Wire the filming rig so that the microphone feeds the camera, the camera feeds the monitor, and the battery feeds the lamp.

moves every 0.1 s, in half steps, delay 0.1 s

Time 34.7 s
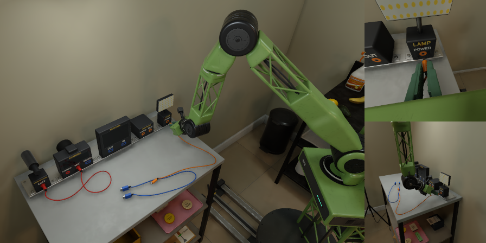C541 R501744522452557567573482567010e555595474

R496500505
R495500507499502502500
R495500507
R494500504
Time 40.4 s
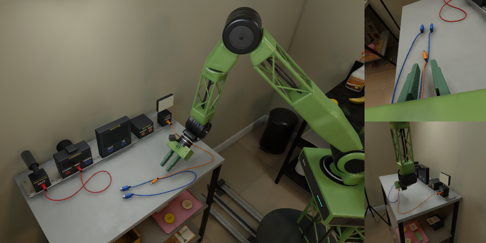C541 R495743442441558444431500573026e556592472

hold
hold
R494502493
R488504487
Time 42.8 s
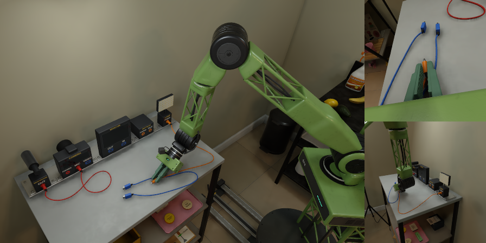C541 R485753432444558441428500569011e547603466

hold
hold
hold
R500488500
R500472500502500496500
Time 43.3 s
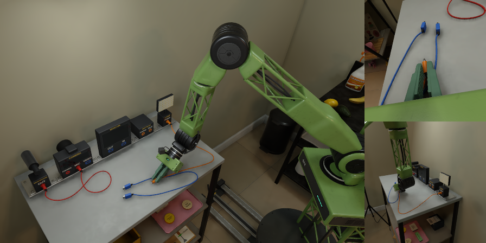C541 R485753432444558441428500569010e547603466

R503460508504506480500
R504462517506514464500
R505472524509520461500
R505486526512524464500
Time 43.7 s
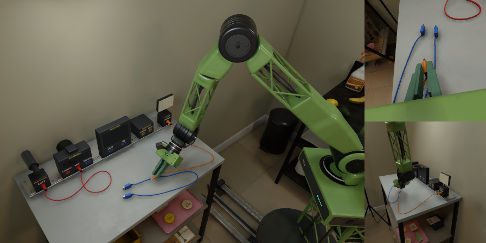C541 R486746434450567445432508572010e554594464

R504494527514526465500
R502494531518528471500
R504498538521532476500
R504500538519534480500
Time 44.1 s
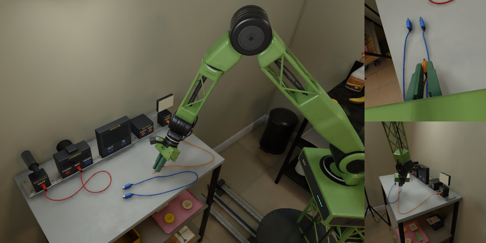C541 R487743439459581459447516583010e560585459

R503502546520536482500
R500504558522540487500
R501502567523540492500
R505502569521540496500
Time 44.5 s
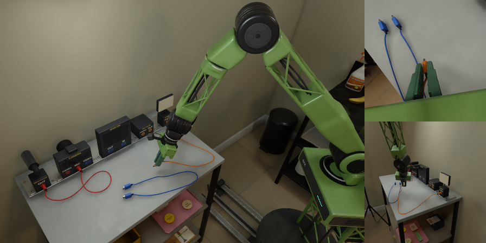C541 R487743449464591481472508596010e562582455

R504502571520538499500
R504502571520538499500
R502502570519538501500
R503500566519538506500
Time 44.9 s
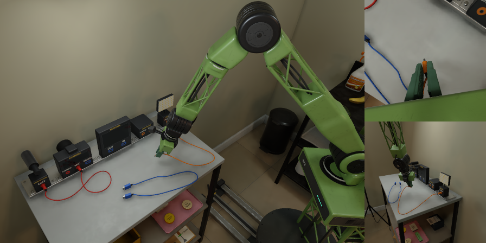C541 R488744466464593509504493600010e563582455

R502500559520538510500
R501498550523536513500
R501498546522536515500
R501498546520534521500
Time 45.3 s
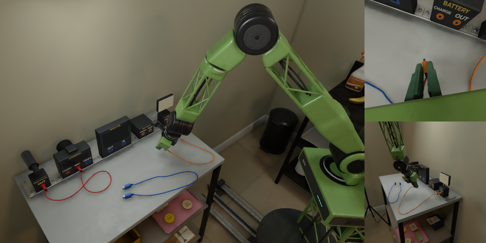C541 R488743479464588532532480592010e561583454

R499498545519532527500
R495498543517530533500
R490498546515528538500
R487498549511524541500
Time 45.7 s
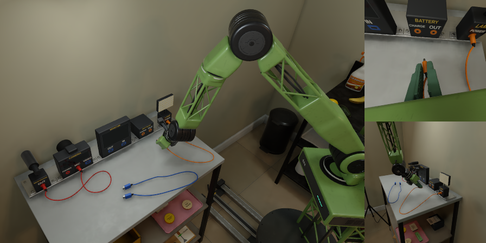C541 R487742488458574552558477579010e557588452

R481502546508518538500
R478506545505512526500
R476514538501506513500
R479512530
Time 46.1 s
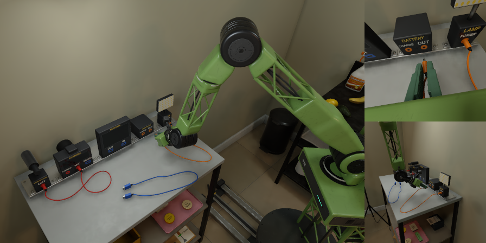C541 R484742497449560562572489569010e551595456

R486508518
hold
R500500500
hold
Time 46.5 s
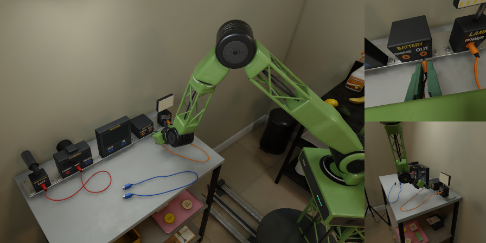C541 R480744503448558563573492568010e549598459

hold
R497500501502502501500
R496500505
R495500507
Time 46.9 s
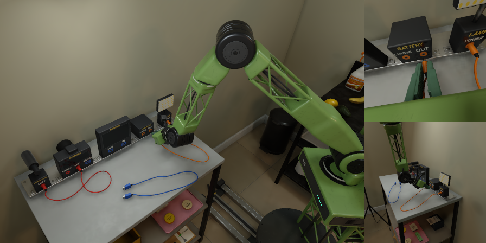C541 R480744503449557564574491567010e549598459

R494500509500502500500
R493500508
R491500507
R493498508
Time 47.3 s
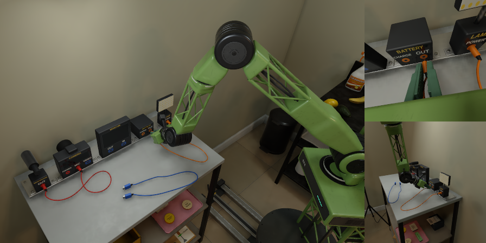C541 R478744505449557564574491566010e549599459

R493500506
R495500507
R493500508
R491500511
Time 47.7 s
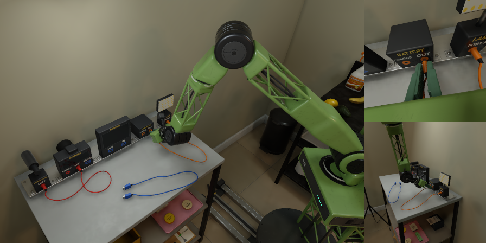C541 R477744506449557564574491566010e549599460

R488502513
R488502513
R485502516
R484502517
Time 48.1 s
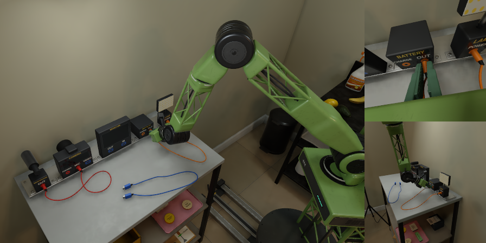C541 R477744506450558564574491566010e549599461

R485502516
hold
R485502516
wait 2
R493500508502500501500
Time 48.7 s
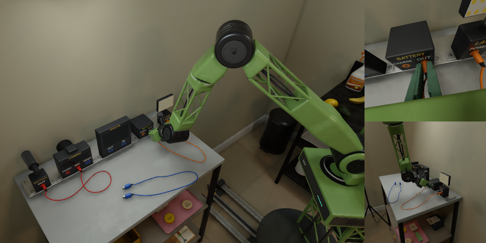C541 R476744507450559564574491567010e549599462

R500500500502500501516
R500500500
R500500500
R500500500
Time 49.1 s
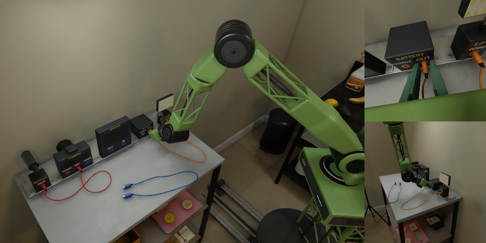C541 R476744508450558564574490566027e549599462

R503498499
R507490494
R513480484499500497500
R523466470496496490500
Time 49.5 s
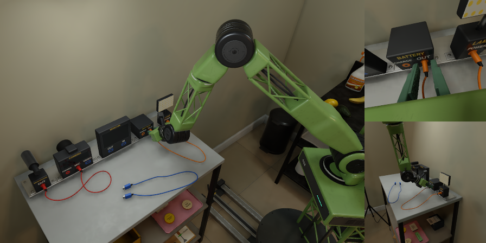C541 R477743506450558564574490567026e549599461

R527460459492492482494
R524470456486486475500
R513486458482482469500
R507494462479478468500
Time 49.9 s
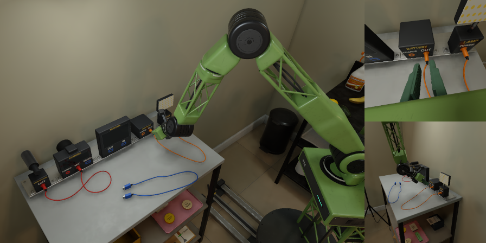C541 R482736499454567558568486571020e557588457

R500498457476474473500
R495504453476472479500
R492508451476470484500
R490506444477470488500
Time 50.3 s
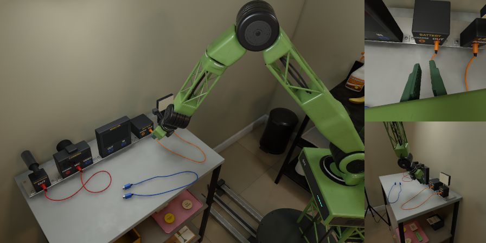C541 R482736488460585535548487586020e563582459

R486504438476468495500
R482506432477468497500
R484508433478468500500
R483506430478468500500
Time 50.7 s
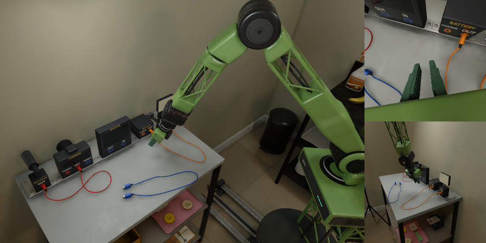C541 R479737475458590511527500596020e564581460

R484506433480468503500
R484504433479468504500
R483502435477466508500
R485502440475464514500
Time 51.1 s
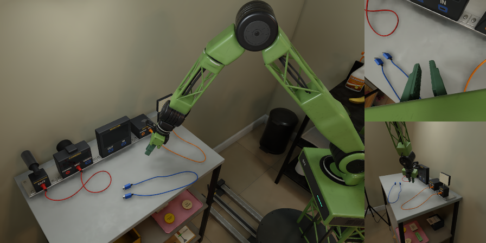C541 R476738462457590491506513599020e563582460

R486500445473464519500
R486500445472464526500
R484500439474464533500
R480500438474466537500
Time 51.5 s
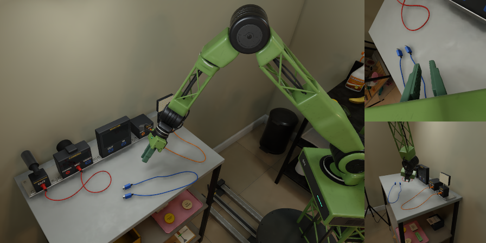C541 R473738449451579463477530593020e559587464

R478510442478474539500
R478518448483480536500
R482526460489488521500
R486528477
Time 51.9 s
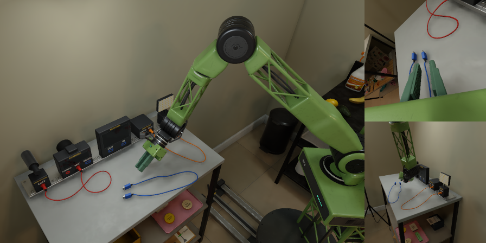C541 R467740435442556440449532580020e551597465

R494516489
hold
R500502500
hold
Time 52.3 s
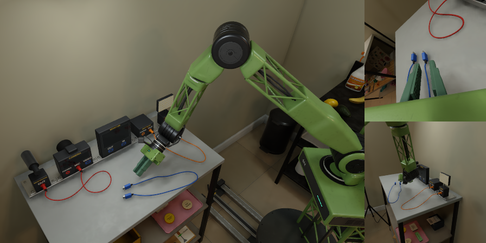C541 R466743433442554439448533579020e548602465

hold
R500498500
R500498500
R500498500
